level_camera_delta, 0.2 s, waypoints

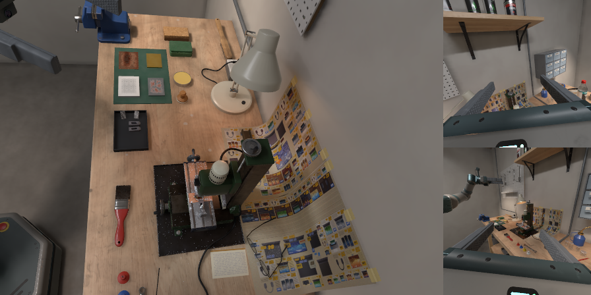R -269 478 -281, 43 7 90, 88 18 -44, 128. L -136 257 320, 94 7 -34, -34 1 -94, 128. Camera 1698, 17 84 52, 98 -19 0

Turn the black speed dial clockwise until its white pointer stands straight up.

R500500500 L500500500500500500483
